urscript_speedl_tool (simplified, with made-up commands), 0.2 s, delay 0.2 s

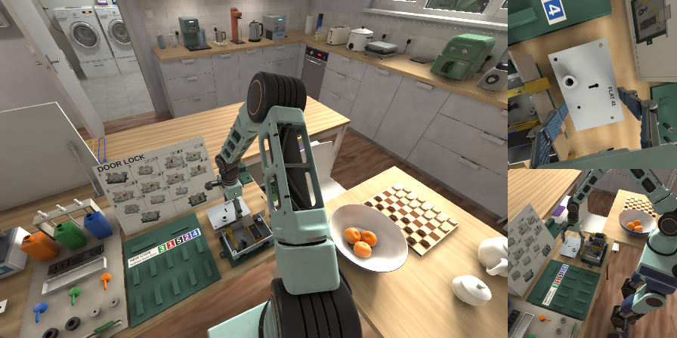R -93 739 528, -1 100 0, -48 0 88, 109. Base. Camera 771, 0 69 73, 100 0 0

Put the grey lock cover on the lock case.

speedl(in_tool([0.001, -0.001, -0.018, 0.00, 0.00, 0.00]), a=5)
rq_move(72)
set_base([0.000, 0.000, 0.00])
